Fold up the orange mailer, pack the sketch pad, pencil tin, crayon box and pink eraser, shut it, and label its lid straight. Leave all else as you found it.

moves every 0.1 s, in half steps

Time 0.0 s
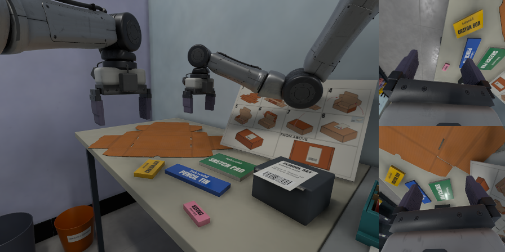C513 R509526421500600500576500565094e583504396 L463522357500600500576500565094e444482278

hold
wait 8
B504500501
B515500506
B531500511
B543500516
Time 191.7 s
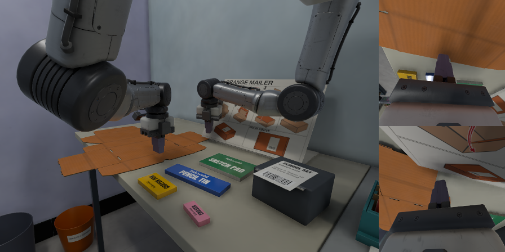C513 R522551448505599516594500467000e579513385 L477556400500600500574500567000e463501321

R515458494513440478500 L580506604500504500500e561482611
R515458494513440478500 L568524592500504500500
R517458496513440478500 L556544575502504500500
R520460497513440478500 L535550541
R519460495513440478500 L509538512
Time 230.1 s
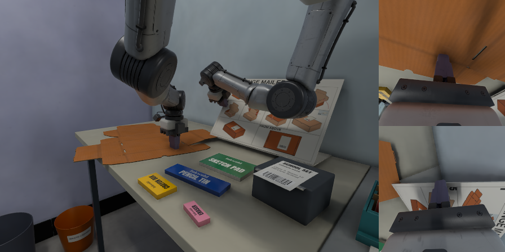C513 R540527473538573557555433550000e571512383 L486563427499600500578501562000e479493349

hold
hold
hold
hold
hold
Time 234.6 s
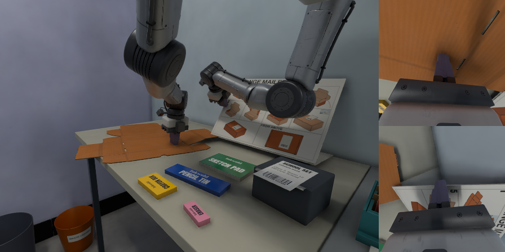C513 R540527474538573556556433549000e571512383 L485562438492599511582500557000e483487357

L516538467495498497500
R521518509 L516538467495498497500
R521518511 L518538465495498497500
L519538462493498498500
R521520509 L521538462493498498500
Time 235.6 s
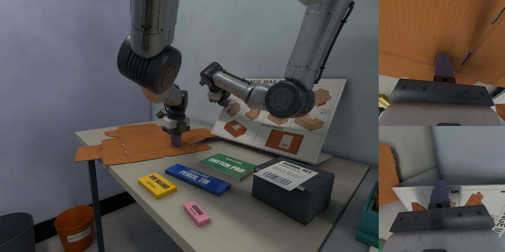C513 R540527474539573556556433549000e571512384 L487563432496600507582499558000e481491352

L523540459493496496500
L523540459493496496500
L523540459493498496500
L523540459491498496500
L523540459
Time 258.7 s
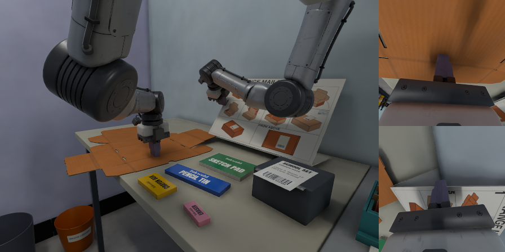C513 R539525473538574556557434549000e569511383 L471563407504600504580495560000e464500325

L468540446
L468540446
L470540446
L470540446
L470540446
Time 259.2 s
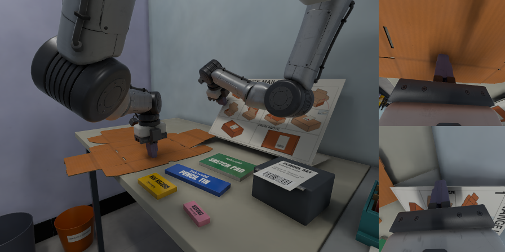C513 R539525473538574556557434549000e569511383 L469563405504600504580495560000e461499323

L470540446
L470540448
L470540448
L470540446
L468540446
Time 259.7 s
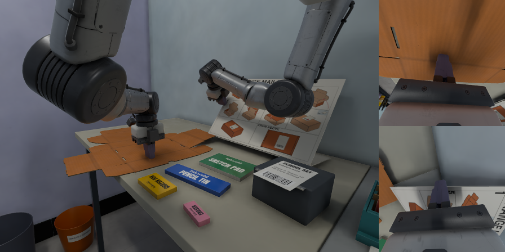C513 R539525473538574556557434549000e569511383 L467563403504600504580495560000e460499321

L468540446
L470540446
L470540446
L470540446
L470540446
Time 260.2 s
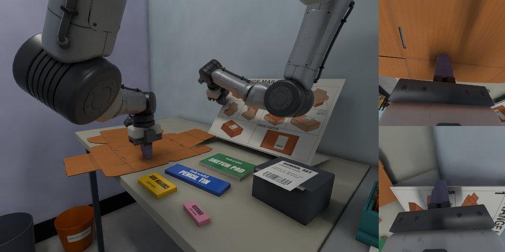C513 R538525473538574556557434549000e569511383 L465563401503600505580495559000e459499319

L469540444
L470540446
L472540447
hold
hold
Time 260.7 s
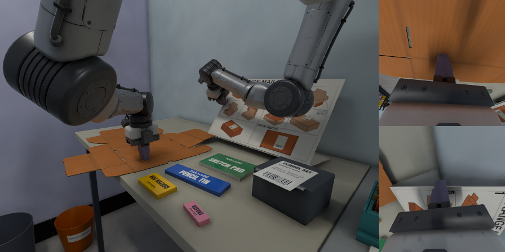C513 R538525473538574556557434549000e569511383 L463563400503600504580495560000e458499317

hold
hold
hold
hold
hold
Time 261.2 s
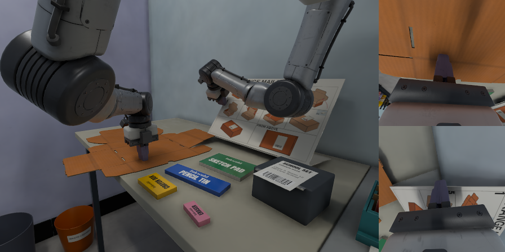C513 R538525473537574556557434549000e569511383 L462563399503600504580495559000e458499317

hold
hold
hold
hold
hold
hold
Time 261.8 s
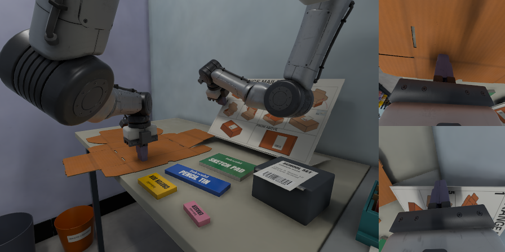C513 R538525473537574556557434549000e569511383 L462563398502600503580496559000e458499316

hold
hold
hold
hold
hold
hold
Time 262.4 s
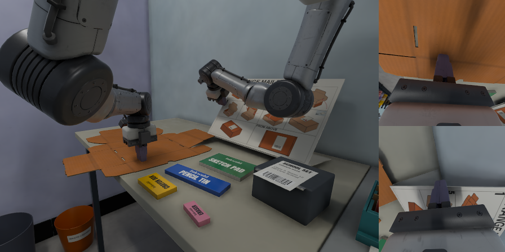C513 R538525473537574556557434549000e569511383 L461563398502600503580497559000e458499316

hold
hold
R505502495500500500500 L507504496500500500510
L507502496500500500505
hold
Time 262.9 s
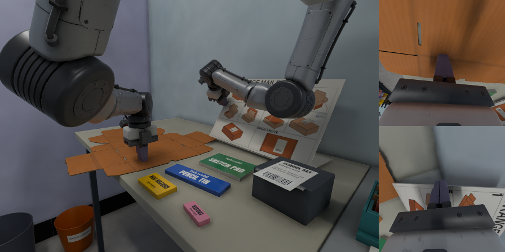C513 R539525472538574556557434549000e569512383 L462563397502600502580497560000e457499317

L500502498
hold
hold
hold
R488492495 L509488510
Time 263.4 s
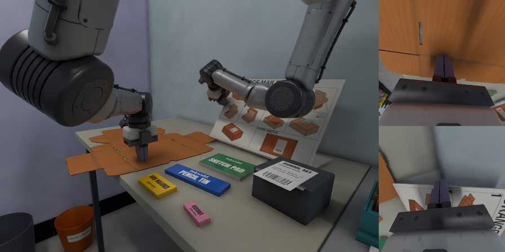C513 R539525472538574556557434549000e569511383 L462563397502600502580497560000e457499316

R476484487 L517470525
R470490479500502500500 L528450545502500501500
R473506474500506500500 L537446559505500503500
R483516467500508500500 L554464575505500505500
R493516465500508500500 L566484589505500505500
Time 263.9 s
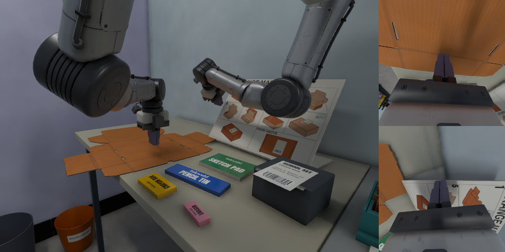C513 R533525466540574555559434547000e565511380 L472553411499600505580498560000e461498326

R508510467500508500500 L572496597505500505500
R518506467500508500500 L572500597507500504500
R527504467500508500500 L564512591507500504500
R527502467500508500500 L556522577507500502500
R517502479 L534518547505500503500
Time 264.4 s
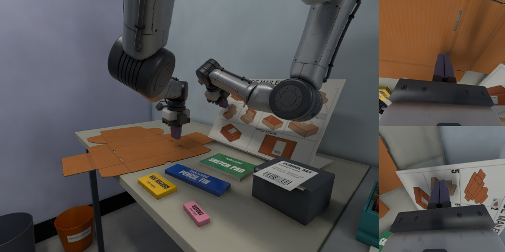C513 R538526457543574552562434542000e567511372 L488555434496599510580497559000e477492348

L513508517
hold
hold
hold
hold
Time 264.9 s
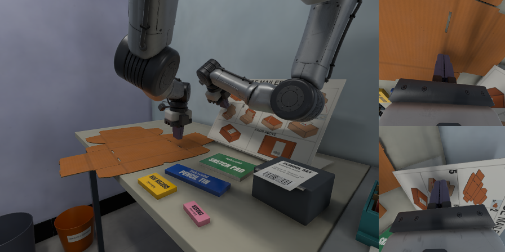C513 R538526457544574552562434542000e567511371 L489555434496599511580497559000e479492350

R498500499
R495502495
R492502494 L500502500
R492504494
hold
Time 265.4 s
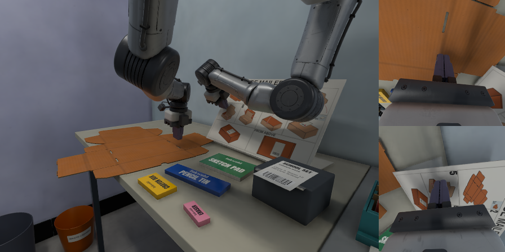C513 R537526456544574552562434542000e567511370 L489555434496599511580497559000e479492350

hold
hold
hold
hold
hold
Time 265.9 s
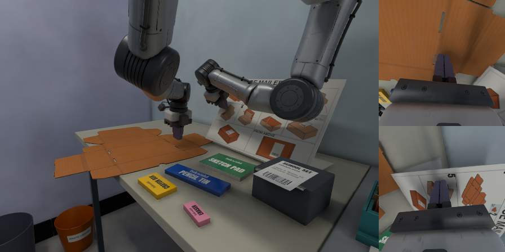C513 R537526456544574552562434542000e567511370 L489555434496599511580497559000e479492350

hold
hold
hold
hold
hold
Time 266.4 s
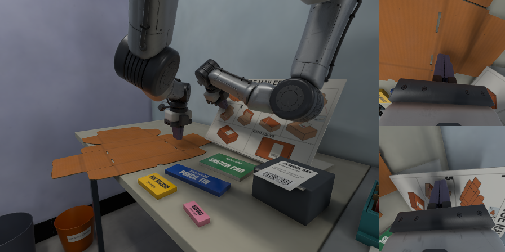C513 R537526456544574552562434542000e567511370 L489555434496599511580497559000e479492350

R525510494500502500500 L495506495498500500500e492498500
R548520488501504498500 L487512491e489498497
R549520496500502498500 L484516487498500500500
R532510511500496498500 L488516484498500500500
R518500524500494500500 L486514487
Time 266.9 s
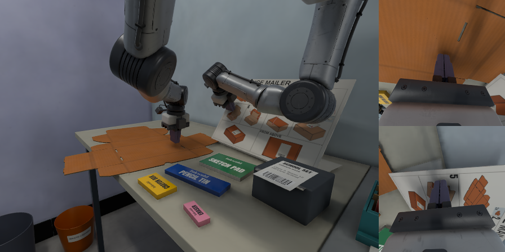C513 R545528456544573552561433542000e572512368 L485558432495599509580499560000e478492349

R515498527500494500500 L483514490499500502500
R513496528500494502500 L485514489
R515496525500494500500 L487516489
R515496525500494500500 L493520489498500500500
R515496525500494500500 L500526492
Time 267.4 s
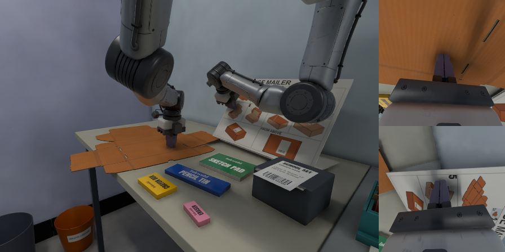C513 R548527462542573554559433545000e575513373 L482563429494599508580500559000e477493348

R512500522 L504526493
L503532487
R510506508 L497536478
L491536471496498499500
L484536469496498499500
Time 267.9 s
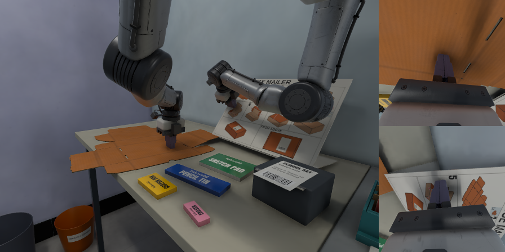C513 R548526464541573555558433546000e575513374 L482563428496600507580499560000e476493346

L478536468496500499500
L477536467496500501500
L478536468
L480536468
L482536469497500505500
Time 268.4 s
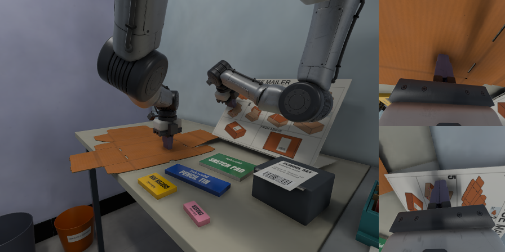C513 R547526464541573555559433546000e575513374 L479563426498600506580498560000e474494344

L482536469
L484536469
L484536469
L484536471497500503500
L484536471
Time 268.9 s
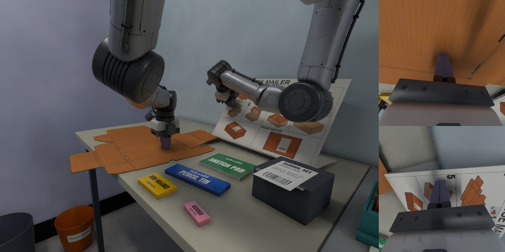C513 R547526464541573555559433546000e575513374 L477563424499600505580498560000e473494343

L484536471
L484536471
L486536470
L486536470
L486536470
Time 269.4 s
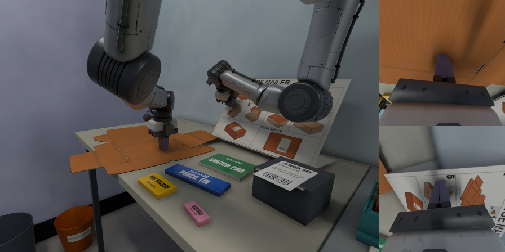C513 R547526464541573555559433546000e575513374 L476563423498600505580498560000e471495341

L486536470497500503500
L486536470
L486536470
L486536470
L486536470
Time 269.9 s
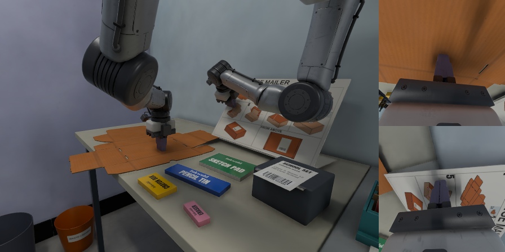C513 R547526464541573555559433546000e575513374 L474563421499600504580498560000e470495340

L486536470
L486536470
L488536470497502503500
L488536470
L486536470
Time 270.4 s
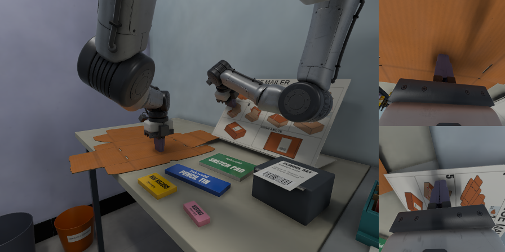C513 R547526464541573555558433546000e575513374 L472563419499600504580498559000e469496338

L486536470
L486536470
L486536468
L486536468
L486536468497500503500
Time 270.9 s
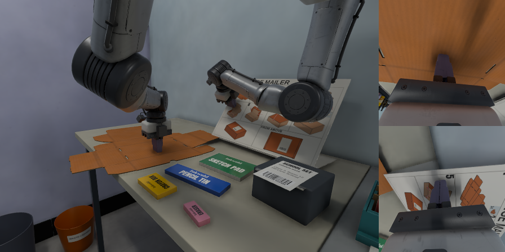C513 R547526464541573555558433546000e575513374 L471563418500600504580498559000e468496336

L486536468
L486536468
L486536468
L486536468
L485536467
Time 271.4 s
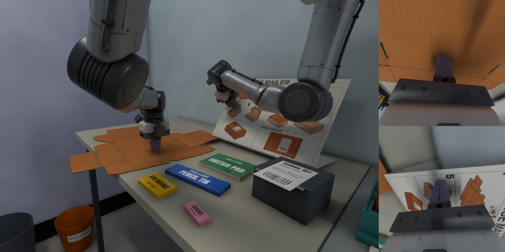C513 R547526464541573555558433546000e575513374 L469563416500600503580498560000e467496335

L485536467
L485536467
L485536467495500503500
L485536467
L485534465
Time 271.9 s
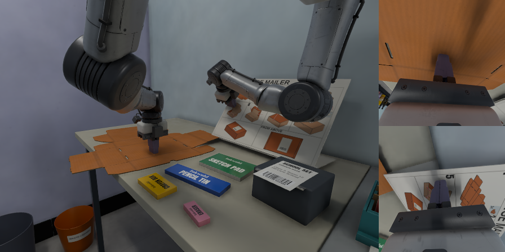C513 R547526464541573555558433546000e575513374 L468563415501600503580498560000e466496334

L483534465
L483534465e490502486
L483534465
L483534465
L483534465
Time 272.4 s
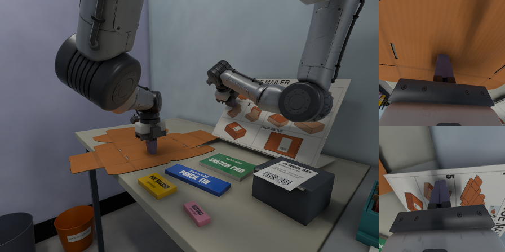C513 R547526464541573555558433546000e575513374 L466563413501600503580498560000e464496332

L483534463
L483534463495502503500
L483534463
L483534463
L481534464
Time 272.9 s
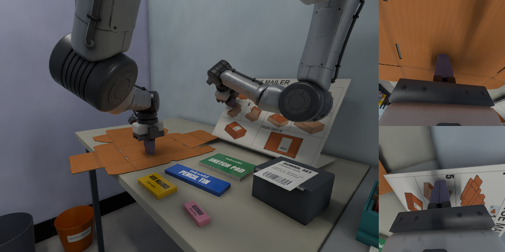C513 R547526464540573555559433546000e575513374 L465563411502600502580497560000e463496331

L481534464
L481534464495500505500
L481534464
L481534464
L481534464
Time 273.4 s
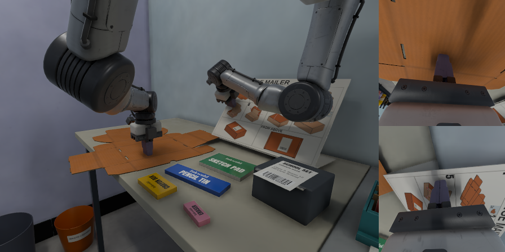C513 R547526464540573555559433546000e575513374 L464563410502600502580497560000e462497329

L480534462
L481534464495502503500
L483534465
hold
hold
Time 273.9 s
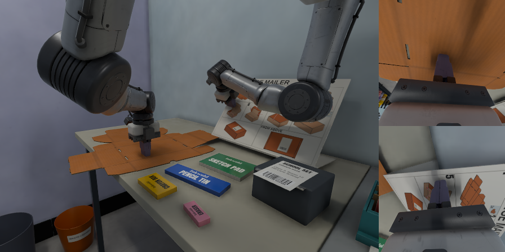C513 R547526464540573555559433546000e575513374 L462563408502600502580497559000e461497328

L489534472
L491534473495500503500
L492534475
hold
hold
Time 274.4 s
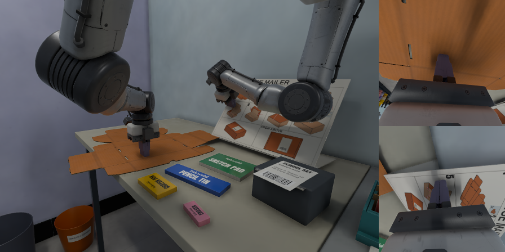C513 R547526464540573555559433546000e575513374 L461563408501600501580498560000e460497327

hold
hold
hold
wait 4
L499532482
L499518488
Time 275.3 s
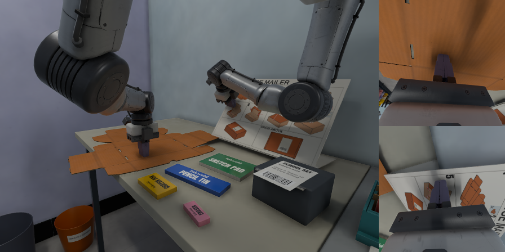C513 R547526464540573555558433546000e575513374 L461563407500600501580499560000e460497327

L505502495
L529484507499500502500
L560466526502500501500
L587470544505500503500
L599486547505500503500
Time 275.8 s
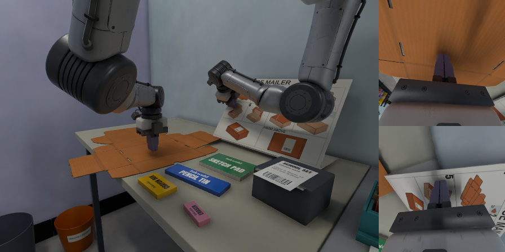C513 R548526464541573555558433546000e576513374 L471558411499600501580500560000e464497331

L605498550505500503500
L605502548e558498549
L596518544503500503500
L578532538505500503500
L550536518
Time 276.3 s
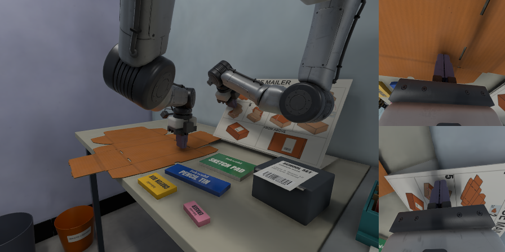C513 R548526464541573555558433546000e576513374 L495561423496600505580501560000e479497343

L523532500
L503530487498500499500
L499538480
L491542473495500495500
L483542465493500496500
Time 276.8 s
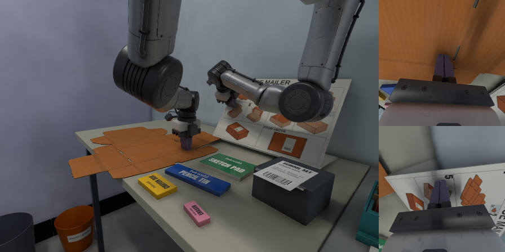C513 R548526464541573555558433546000e576513374 L497563423498600505580498559000e482497343

L475542459491500498500
L468542454490500500500
L466542453
L464542453
L464542455
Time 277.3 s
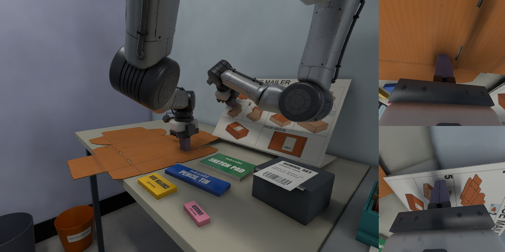C513 R548526464541573555558433546000e575513374 L496563422503600503581496559000e480498341

L462542456493498506500
L462542456
L460542456
L460542456
L460542456
